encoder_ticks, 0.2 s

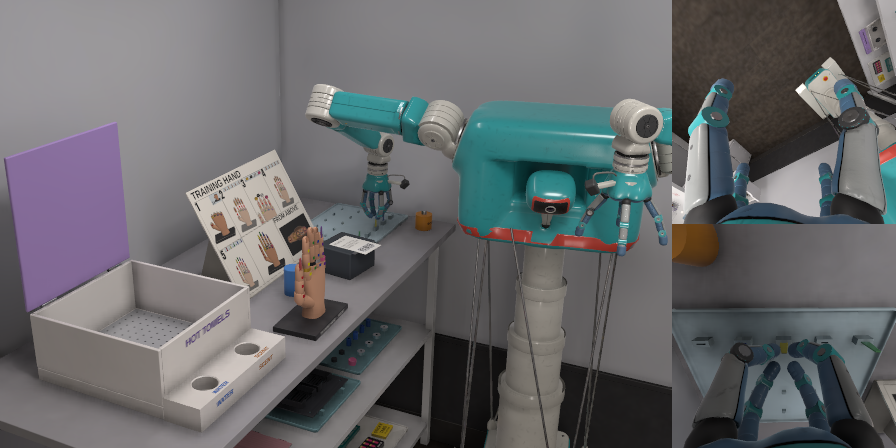R joints 150 121 61 110 97 59 29, -252 -499 57, 2 -1 -100, 57 -82 2, 16, tips 0 -15 123, 15 0 123, 0 15 123, -15 0 123. L joints 102 46 -70 83 -73 101 -30, 488 148 349, 0 0 -100, 0 -100 0, 126, tips 0 73 123, 73 0 123, 0 -73 123, -73 0 123. Torso joints 458. Base. Camera 2011 64 921, -89 -27 -36, -29 96 0
3759,3425,2747,3296,3146,2724,2374,16,0,-15,123,15,0,123,0,15,123,-15,0,123,3210,2576,1250,2988,1213,3201,1709,126,0,73,123,73,0,123,0,-73,123,-73,0,123,458,0,0,2048

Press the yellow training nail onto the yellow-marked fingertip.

3766,3441,2757,3283,3162,2712,2370,17,0,-15,122,16,0,123,0,15,123,-15,0,123,3210,2576,1250,2988,1213,3201,1708,126,0,73,123,73,0,123,0,-73,123,-73,0,123,458,0,0,2048
